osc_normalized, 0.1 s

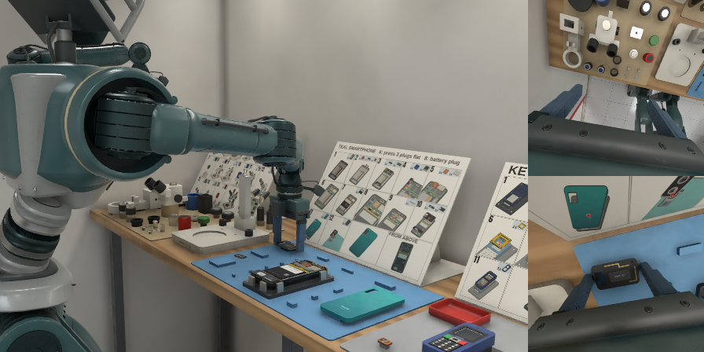R 563 -11 17, -1 0 -100, -1 -100 0, 83. L 366 430 295, 0 0 -100, 0 -100 0, 110. Base. Camera -278 -1026 415, 59 79 -17, 80 -60 1

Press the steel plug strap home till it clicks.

[0.000, 0.001, 0.009, 0.000, 0.000, 0.000, -0.59, 0.000, 0.000, 0.000, 0.000, 0.000, 0.000, -1.00, 0.000, 0.000, 0.000]
